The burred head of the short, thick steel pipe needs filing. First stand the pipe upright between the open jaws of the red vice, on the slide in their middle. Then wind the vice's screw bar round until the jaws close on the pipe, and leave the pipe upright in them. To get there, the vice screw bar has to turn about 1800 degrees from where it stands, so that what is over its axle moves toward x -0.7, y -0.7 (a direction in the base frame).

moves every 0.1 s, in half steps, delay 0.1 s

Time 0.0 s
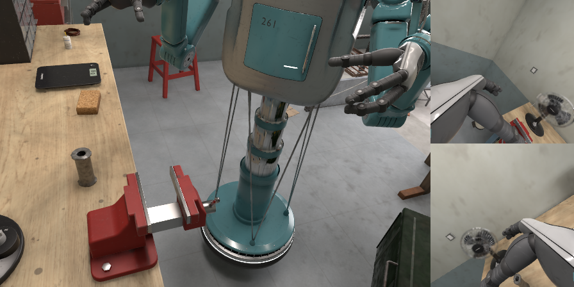C539 R454563433495524403401507507096t515488623i521606624m504606625e482615511 L561562375405532505502490599096t515512623i521394624m504394625e621608431

hold
R500504500e512508493 L500504500
R500516500e537524479 L500516500e509514498
R499532498e551542467 L499532498e515530496
R499542496e581554448 L500544497e516542495
R498556494e608554440 L499554498e514550499
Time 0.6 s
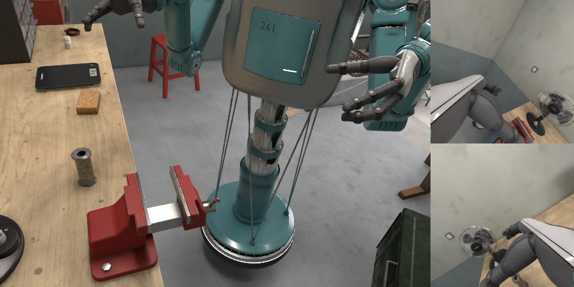C539 R454567433495524403401507507096t515488623i521606624m504606625e488619508 L561567375405532505502490599096t515512623i521394624m504394625e623611431

R498566494502500499500e581552461 L500556500e513550500
R497566492504500499500e533550487 L500554500e512550498
R495560494e503548498 L500546500e509546495
R497556492503502498500e498546497 L499542498e507544492
R498552491e496546495 L502540499e505542491
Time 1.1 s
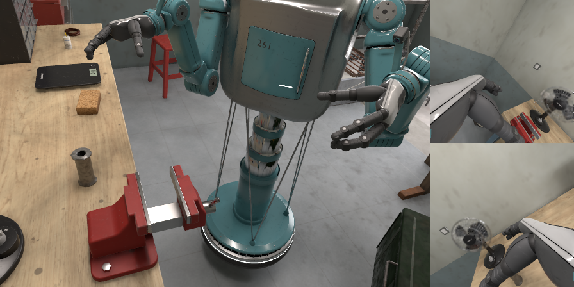C539 R453583431495526404401508507096t515488623i521606624m504606625e503633500 L561580375405532505502490599096t515512623i521394624m504394625e626624431

R497554492503500498500e496546495 L500542500e508542491
R494560492e499548498 L500544500e509544493
R497558492504500499500e499548496 L498542501e511544491
R498554491504500499500e498546494 L501540502e511542488
R498544494e492542486 L501532502e510536484
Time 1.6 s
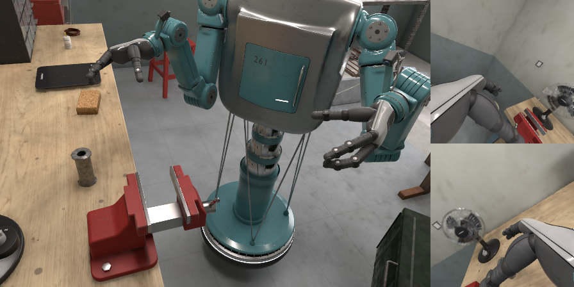C539 R452598429495529405401509508096t515488623i521606624m504606625e503646499 L561591375405532505502490599096t515512623i521394624m504394625e628636429

R498528497502500499500e490530487 L501518502e512522483
R499510498 L500504503e510506490
hold
hold
hold
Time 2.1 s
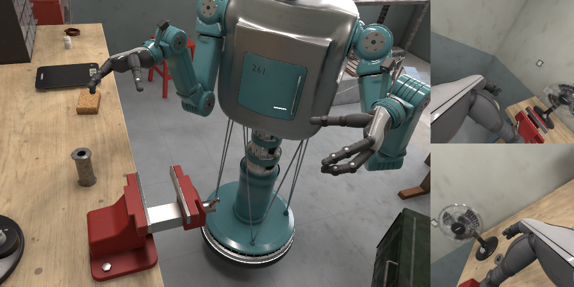C539 R452603428495530405401510508096t515488623i521606624m504606625e501652497 L561594375405532505502490599096t515512623i521394624m504394625e630640426

hold
R482506494508492504500t500502501i500498501m500498500e459498510 L493522501493500501500
R466510489517486505500t500507501i500493501m500492500e417490520 L484544505484500502500
R450514486523482507500t500509501i500491501m500494500e393482526 L472570507472500504500
R448514485525478509500t500510502i500493501m500495500e397474528 L465586507467498506500
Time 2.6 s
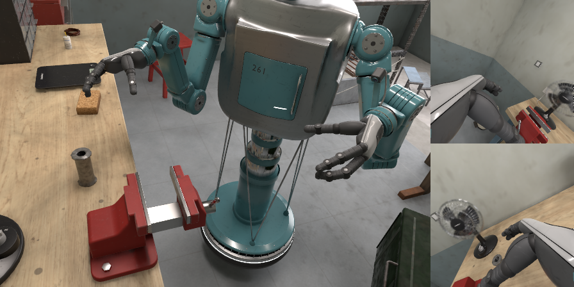C539 R446605426502540408400506501090t515495624i521598626m504600625e488650500 L558602376405531502503501600096t515512623i521394624m504394625e630647435

R449516484525478509500t500502500i500499500e412472521 L463600509464498506500
R449520481526478507500t500502500i500498500m500495500 L462602510461500505500
R454524478526478507500t500508501i500495501m500497500 L460604511461500505500
R459526474525478509500t501524500i500485501m500492500 L459602510459498507500
R464530470525478509500t500501500i500500499m500499500 L458602508461498508500
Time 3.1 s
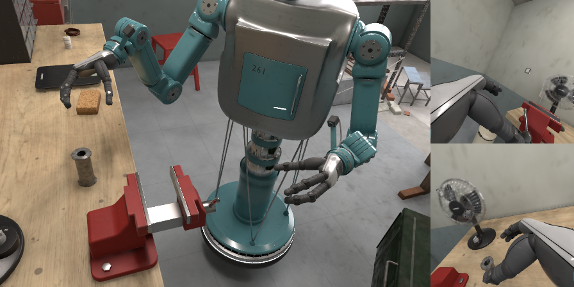C539 R435611422515558420401502483076t515503625i521593626m504596625e472643503 L549626377404526493502531595096t515512623i521394624m504394625e632654455

R471532467526478510500t500508500i500495500m500495500 L455600505461498508500
R483536465525480509500t499487499i500508499m500502500 L455596498464498506500
R488536466522482508500 L454586493465498505500
R498532471514488504500 L448568493472500504500
R501526479 L447550491480500503500
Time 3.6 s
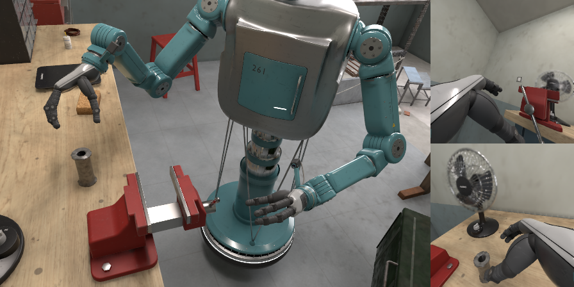C539 R430620414523575438406500465077t515502625i521593626m504594625e463636501 L536650377403517484498560580096t515512623i521394624m504394625e642647443

R503516488 L453532489
L463520491
R502502499 L478510495
hold
hold
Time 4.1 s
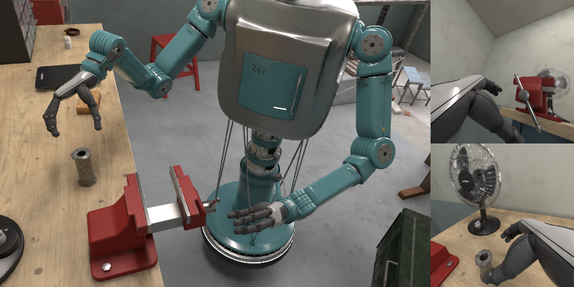C539 R430623412523576439406500465079t515500625i521594626m504594625e464636500 L527656375403515483497565576096t515512623i521394624m504394625e631647436

hold
hold
R504514492t500503500i500496500m500495500
R509526483
R511536476t500503500i500496500m500495500
R512538473t500503500i500496500m500495500
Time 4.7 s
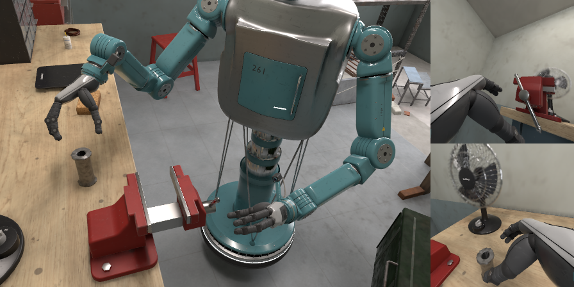C539 R431626410523575439406500465074t515502625i521591626m504591625e465637499 L527656375403515483497565576096t515512623i521394624m504394625e631647436

R512538470t500503500i500496500m500495500
R510536471t500503500i500496500m500495500
R510530477t500503500i500496500m500495500
R508522484t500503500i500495500m500495500
R505512491t500503500i500495500m500495500
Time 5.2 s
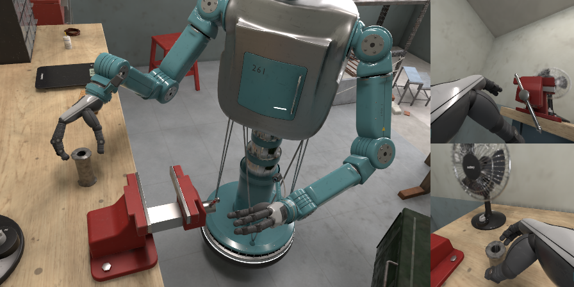C539 R434635403523576439406500465063t515506625i521585626m504583625e470640498 L527656375403515483497565576096t515512623i521394624m504394625e631647436

R500504497501500502500t500503500i500495500m500495500
Rt500503500i500495500m500495500
Rt500503500i500495500m500495500
R500500500t500504500i500495500m500495500
Rt500504500i500495500m500495500
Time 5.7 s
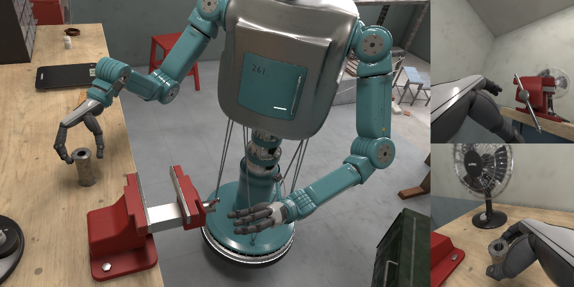C539 R435636402523576439406500465051t515510625i521577626m504575625e470640497 L527656375403515483497565576096t515512623i521394624m504394625e631647436

Rt500504500i500495500m500495500
Rt500505500i500494500m500498500 Lt502499500i500499499
Rt500505500i500499500m500500499 Lt527482502i501494497m500494499
Rt500506500i500501500m500501500 Lt554452492i503477488m500480496
Rt500506500 Lt555425473i504470481m500467488
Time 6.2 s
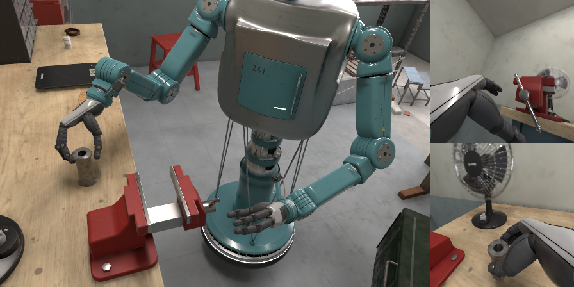C539 R434636402523576439406500465039t515517625i521571626m504571625e470640497 L527656375403515483497565576096t523508624i521393623m504392625e631647436

Rt500506500 Lt523413456i504474480m500467484
Rt500506500 Lt488429459m500479486
Rt500506500 Lm500490491
Rt500506500 Lt488487493i501499499m500495494
Rt500503499i500496499m500498499 Lt494500504i501506506m500514510
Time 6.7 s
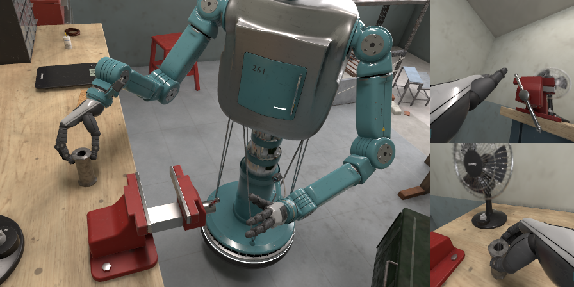C539 R434636402523576439406500465033t515525625i521573626m504572626e470640497 L527656375403515483497565576031t564401576i526360601m504352607e631647436

Rt500503499i500495499m500497499 Lt493509512i502515513m501563521
Lt485515515i503519514m501602490
Ri500497500 Lt477519513i502520513m501587448
Rt501504499 Lt480512506i501515508m500542444
Rm500499500 Lt489506502
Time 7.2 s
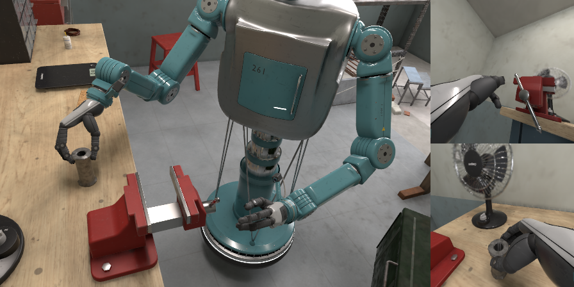C539 R434636402523576439406500465031t515525625i521572625m504571625e470640497 L527656375403515483497565576000t544413592i529380616m505454598e631647436

Lt495503501i499505502
Lt500503502m500499494
Rt500506499i500496499m500498499 Lt500503501
Rt501512497i500492498m500495499
Rt502517495i500488497m500494498
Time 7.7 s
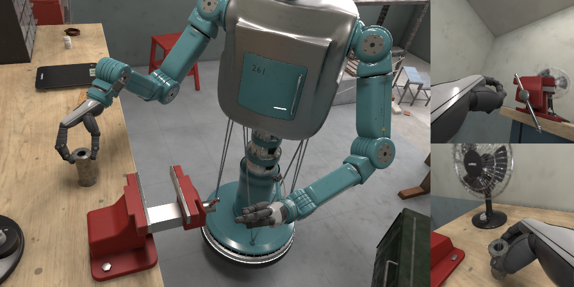C539 R434636402523576439406500465031t515526624i521572626m504571625e470640497 L527656375403515483497565576000t533421595i529389621m505460565e631647436

hold
hold
R500494500
R500486500
R500472500
R500458500
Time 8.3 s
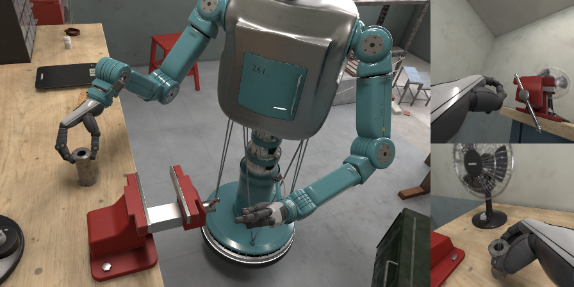C539 R435635402523576439406500465029t515527624i521571625m504571625e470639496 L527656375403515483497565576000t533422595i529390621m505460564e631647436

R500454503
R500472503
R500488503
hold
hold
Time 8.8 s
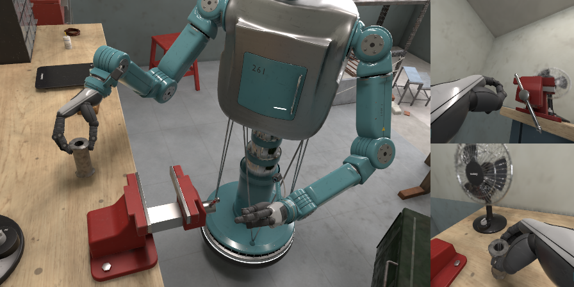C539 R434629402523576439406500465029t515527624i521571625m504571625e468637494 L527656375403515483497565576000t533422595i529390621m505460564e631647436

R508480494500496500500
R517462489500494500500
R528440480500492500500
R535428477500488500500
R543420471500486500500
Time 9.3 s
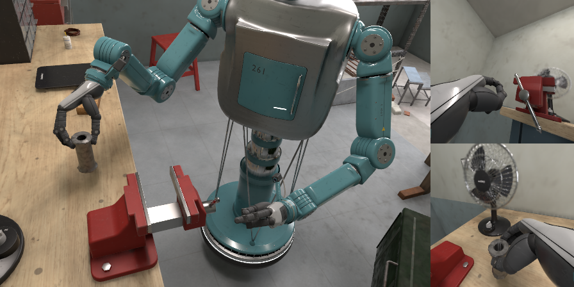C539 R439620399526576440408500461029t514527624i521571625m504571625e467634490 L527656375403515483497565576000t533422595i529390621m505460564e631647436

R551420467499486498500
R559424461499486498500
R562432459498486501500
R568442454498486501500
R573452450500486500500e507456461
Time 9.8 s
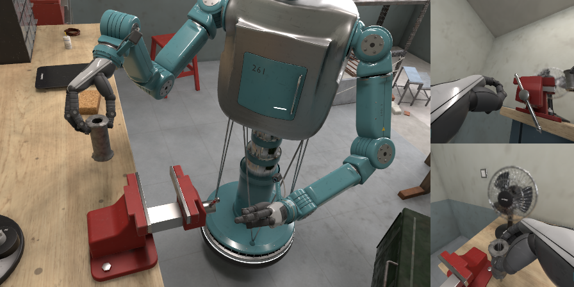C539 R455601388534576444415500448029t514527624i521571625m504571625e469621474 L527656375403515483497565576000t533422595i529390621m505460564e631647436

R579468448500486500500e499458470
R579480448500486500500e495462478
R580490447499486498500e497464480
R579496445497486500500e499464480
R577516449497484500500e497472487
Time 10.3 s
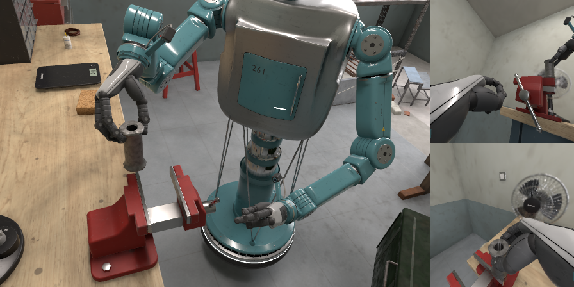C539 R476597374540576449422500438029t514527624i521571625m504571625e469611467 L527656375403515483497565576000t533422595i529390621m505460564e631647436

R566536455499486498500t504516496m500494499e502486493
R543556471500490500500e507512502
R522566485e507532512
R508566497499498498500e504538518
R500554500
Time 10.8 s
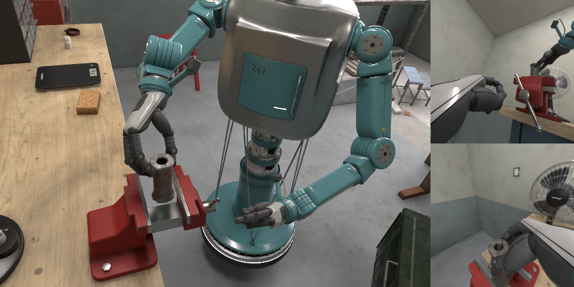C539 R486609367544576452427500432029t516527624i521571625m504571625e470612467 L527656375403515483497565576000t533422595i529390621m505460564e631647436

R498538501
R500526503
R501514502
hold
R500498500
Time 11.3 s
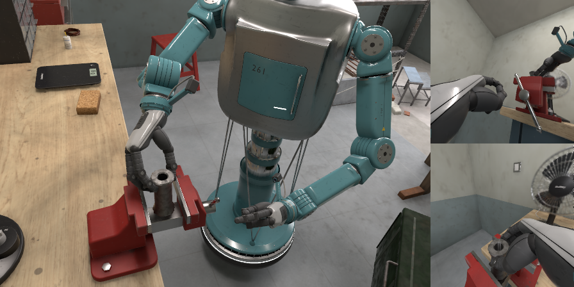C539 R486617367545575452427500432029t516527624i521571625m504571625e470618470 L527656375403515483497565576000t533422595i529390621m505460564e631647436

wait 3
R500500503
R498506504
R495508504
R497508502
R498508501
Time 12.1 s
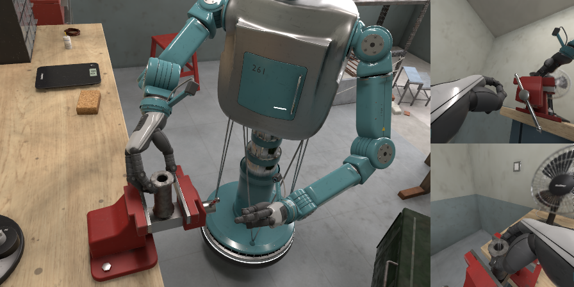C539 R486619367545575452427500432029t516527624i521571625m504571625e470619471 L527656375403515483497565576000t533422595i529390621m505460564e631647436

R501508502
R500508500
R500508500
R498510501
R498496501
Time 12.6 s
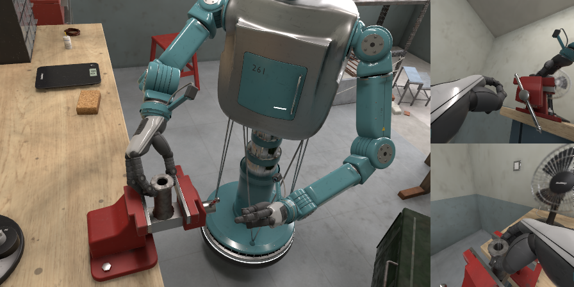C539 R486621367545575452427499432029t516527624i521570625m504570625e471620472 L527656375403515483497565576000t533422595i529390621m505460564e631647436

Rt500516496m500494498
hold
hold
hold
hold
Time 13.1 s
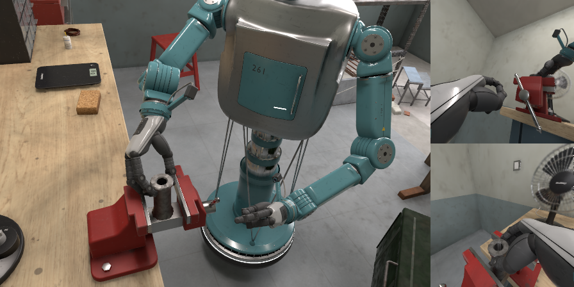C539 R486621368545576452427500432029t515527624i521570625m504570625e471620472 L527656375403515483497565576000t533422595i529390621m505460564e631647436

R500500500t501510498i500494499m500496499
Rt500502500i500499500m500499500
Rt500499500i500501500m500501500
Rt500499500i500501500m500502500
R501498502t500498500i500502500m500502500
R501496502t500498500i500503500m500503500
R500494500t500492500i500508500m500507500
R500494500t500486500i500515500m500511500
R500494500t500483500i500518500m500514500
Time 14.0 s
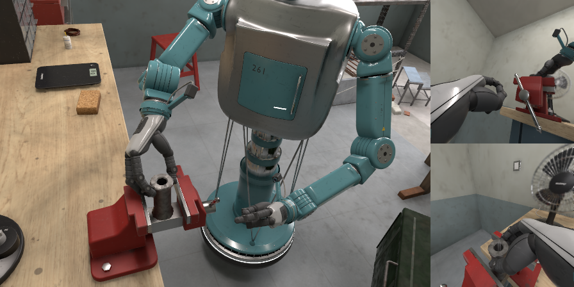C539 R486620368545575452427500432039t515522624i521576625m504575626e470619471 L527656375403515483497565576000t533422595i529390621m505460564e631647436

R498492501i500509500
R492482509t500493500i500501500
R481472518
R464460526501502502500
R450456530501506502500 L497500500
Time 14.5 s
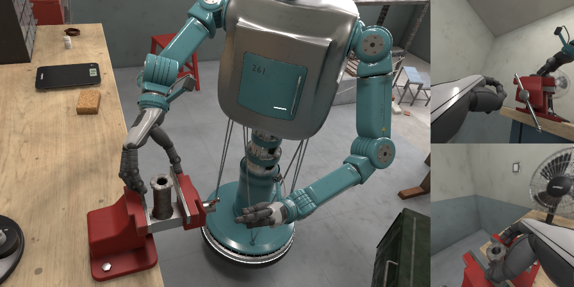C539 R484616369545575452427500432070t515504625i521590626m504589626e469618472 L527656375403515483497565576000t533422595i529390621m505460564e631647436

R434458527500510500500 L486500496
R425464524500512500500 L474500493
R419470521500514500500 L467500493
R424476517500514500500 L465498492
R434480514500512500500 L465494492
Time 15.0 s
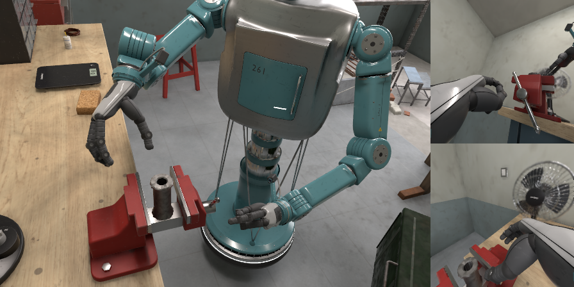C539 R467606376540576448421499439070t515504625i521589626m504589626e461614475 L523656374403515483497565576000t533422595i529390621m505460564e626647435

R445484511500510500500 L468490492
R456488509500506500500 L472488494
R466490509500506500500 L481488495
R481494505e489490506 L488492497
hold
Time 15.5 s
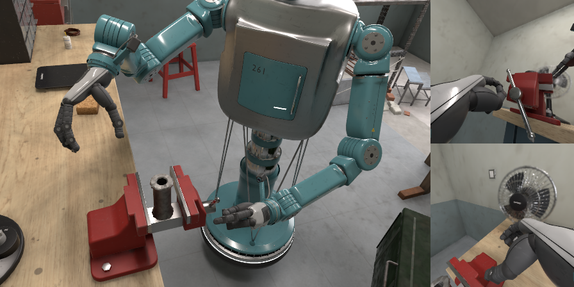C539 R453602379536576445416500445070t515504625i521589626m504589626e458611478 L515654372403515483497565576000t533422595i529390621m505460564e619647434

L500500500
R502500499
hold
L500494503
R500500500 L499480508
L496470518
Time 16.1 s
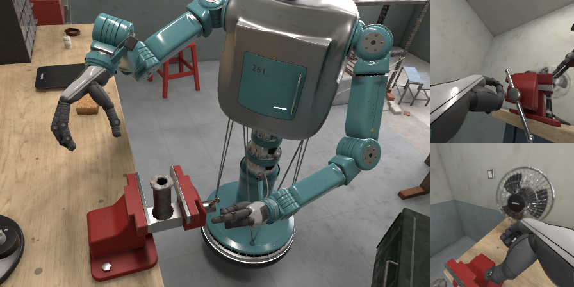C539 R453602379535576445416500446070t515504625i521589626m504589626e457610478 L515653372403515483497565576000t533422595i529390621m505460564e619647434

L491466525
L487468536
L482472548
L475482565
L469500583i503503501
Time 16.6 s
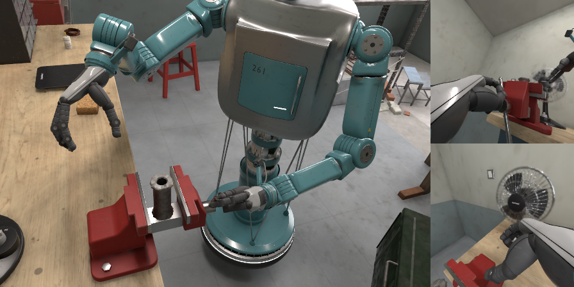C539 R453602378535576445416500446070t515504625i521589626m504589626e457610478 L512645381403515483497564577000t533422595i525387620m505460564e618652445

L469534583
L472570574i503506502
L481598543i503510504
L495614504i501514506
L513604459500502497500i497515507
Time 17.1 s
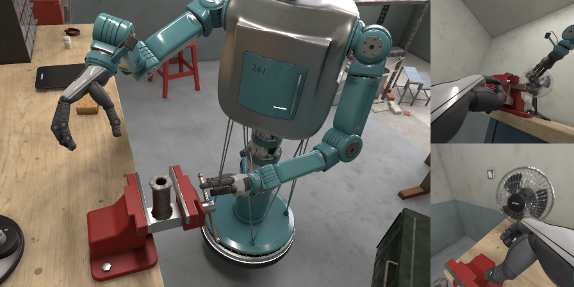C539 R453602379535576445416499446070t515504625i521589626m504589626e457610478 L506655396402514483496565576000t533422595i533381616m505460564e614654451

L527580422i496513506
L536536400i494510504
L535488393i492507503
L527444412i491502501
L517408441i492498500
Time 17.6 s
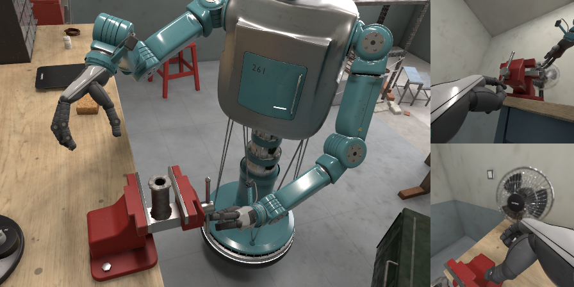C539 R453602379535575445416499446070t515504625i521589626m504589626e457610478 L512667377402515484498567575000t533422595i534406625m505460564e613647435

L500394484i494493499
L484394528i496487498
L469416568i500483497
L459450596i502484497
L458494602i507485496
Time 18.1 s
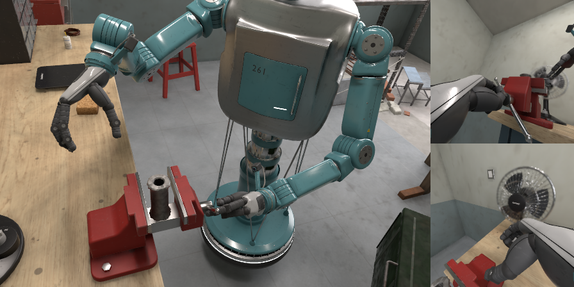C539 R453602378535576445416500446070t515504625i521589626m504589626e457610478 L511649378403517483498563577000t533422595i517403625m505460564e618651442

L464546593i509493498
L475586558i509498499
L488608517i507503501
L506606475i505507504
L522590434i500514508
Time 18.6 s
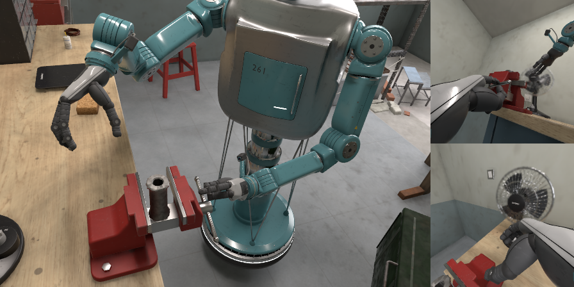C539 R453602379535576445416499446070t515504625i521589626m504589626e457610478 L505659395402514483496565576000t533422595i532373612m505460564e612653450

L532552405i496516509
L538506391
L533460400i486506504
L525422422i486500501
L507398464i488495500e544496488
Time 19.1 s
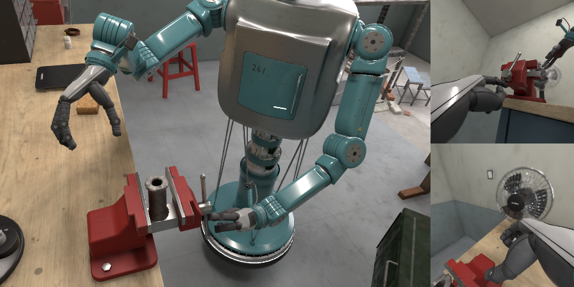C539 R453602379535575445416499446070t515504625i521589626m504589626e457610478 L511666377402515484498568574000t533422595i539402624m505460564e611647436

L489388512i493493499
L474406557i495481496
L463440588i498479494
L460484601i505484495
L463534595i509493497
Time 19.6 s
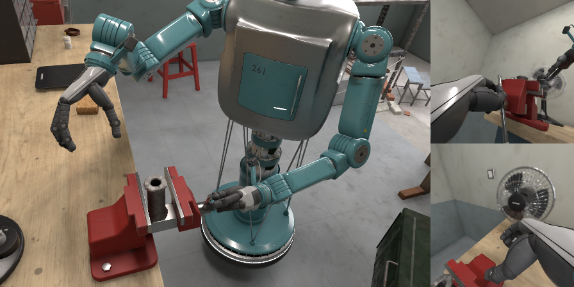C539 R453602378535576445416500446070t515504625i521589626m504589626e457610478 L508647381403516483497564577000t533422595i516392622m505460564e615652444

L472576568i511498500
L485604532i509506504
L501608489i502511507
L517596448i499517509
L530564412i495518510
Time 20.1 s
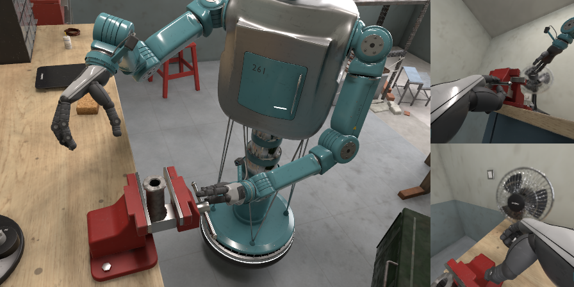C539 R453602379535575445416499446070t515504625i521589626m504589626e457610478 L503662393402513483496566575000t533422595i536373612m505460564e610652447

L537522392i492513507
L535476396i488509505
L527432415i486503502
L511402453i488498500
L494388499i493494499
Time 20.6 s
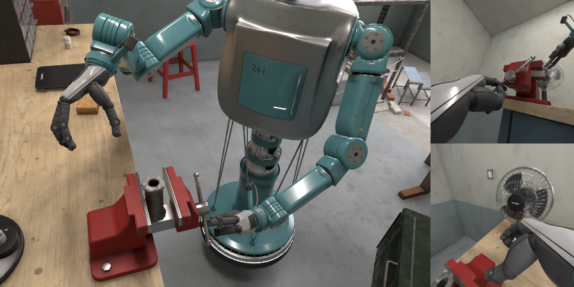C539 R453602379535576445416500446070t515504625i521589626m504589626e457610478 L510664374403516484498567574000t533422595i532407625m505460564e611647434

L479402547i495490498
L466430583i498487498
L462472599i502485497
L460516601i507490498
L468562579i510494498
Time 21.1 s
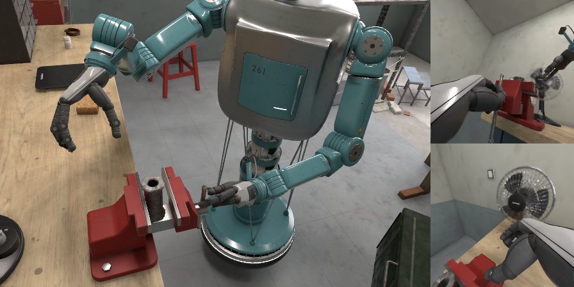C539 R453602378535576445416500446070t515504625i521589626m504589626e457610478 L505647387403515483497564577000t533422595i515387620m505460564e611654450

L479598545i511502501
L495606507i508506503
L509598473i504510506
L517576451i499514508
L521552443i495515508
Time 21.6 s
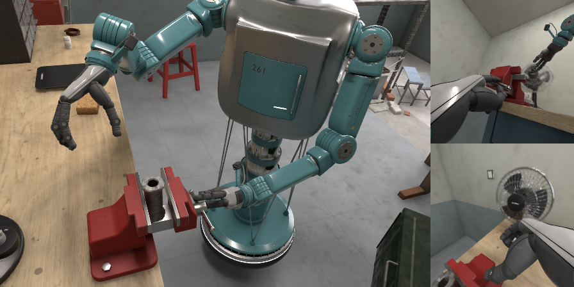C539 R453602379535575445416499446070t515504625i521589626m504589626e457610478 L502664392402514483496566575000t533422595i537373612m505460564e607652446

L517532454i491515508
L510516471i490511505
Li492508503
Li493506503
Li497498500
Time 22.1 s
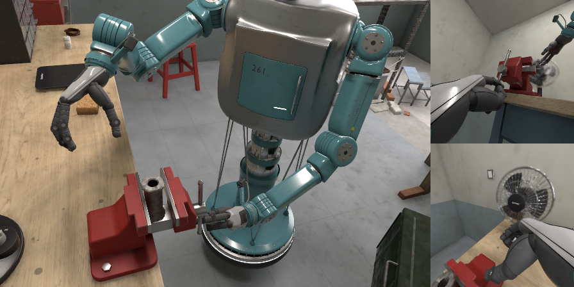C539 R453602379535576445416500446070t515504625i521589626m504589626e457610478 L505671383403515484498566575000t533422595i531394622m505460564e605649440

L502500496i500495499
L507498479i501496499
L513490459i501495498
L518468439i500494498
L519444434i500491497
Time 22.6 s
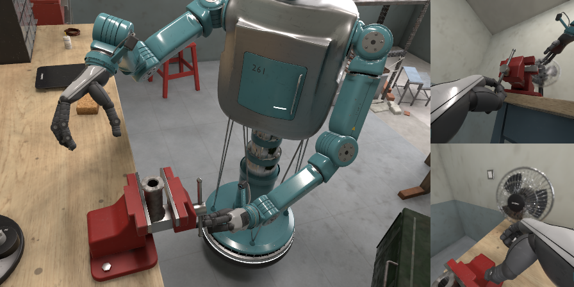C539 R453602379535575445416499446070t515504625i521589626m504589626e457610478 L506671380403515484498565576000t533422595i529397624m505460564e605648438

L513414449i500488496
L503394478i501487495
L488394520i503486495
L477406554i504486495
L468442582i504488495
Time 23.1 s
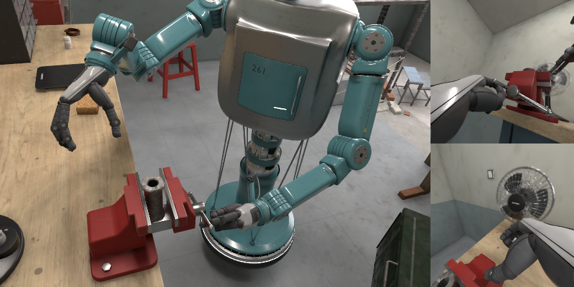C539 R453602378535576445416500446070t515504625i521589626m504589626e457610478 L508653372403516484498564577000t533422595i524395623m505460564e613648436

L463480595i507492496
L465532591i508497498
L470568575497500500500i508499499
L482596542i506503502
L497610505i502508505
